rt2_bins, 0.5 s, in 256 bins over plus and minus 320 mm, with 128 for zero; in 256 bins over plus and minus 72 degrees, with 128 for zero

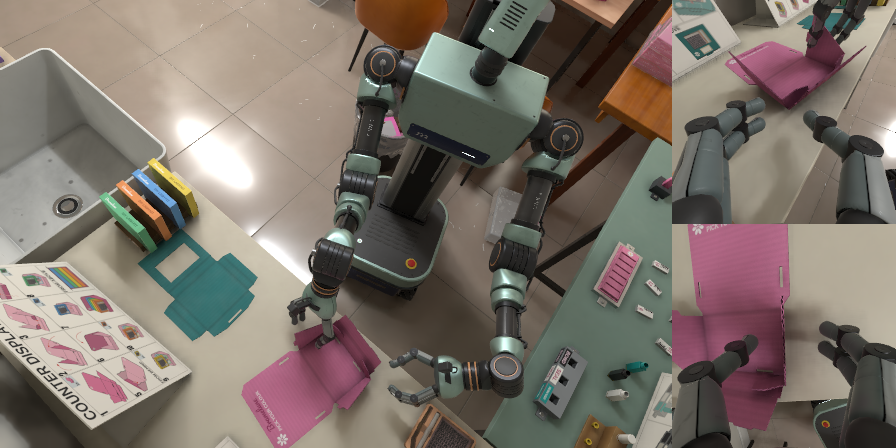R 724 -130 46, 44 5 -90, -46 -84 -27, 64, tips 0 -36 145, 12 44 146, -12 45 147. L 737 91 56, 34 -84 -42, -94 -30 -16, 40, tips 0 29 145, 12 -28 147, -12 -28 147. Base. Camera 950 -99 1039, -46 -8 -89, -39 91 12

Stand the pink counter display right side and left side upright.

0 128 128 128 128 128 128 161 128 131 128 128 125 128 128 125 128 128 128 128 128 128 128 175 128 128 128 128 128 128 128 128 128 128 128 128
